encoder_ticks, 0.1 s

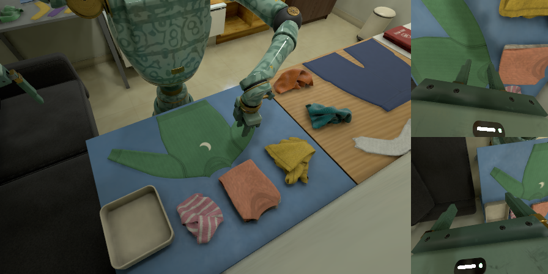R joints 25 117 -24 109 147 -94 26, 323 -501 353, 2 10 -100, -13 99 9, 110. L joints 84 23 -94 82 110 -96 -11, 510 106 142, 0 -1 -100, 99 -17 0, 37. Torso joints 383. Base. Camera 843 -227 746, -49 26 -83, 45 89 2
2334,3381,1772,3283,3726,977,2344,110,3000,2313,982,2980,3303,954,1922,37,383,0,0,2048

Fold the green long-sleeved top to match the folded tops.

2396,3259,1699,3290,3629,978,2313,110,2998,2312,982,2977,3302,955,1920,37,384,0,0,2048
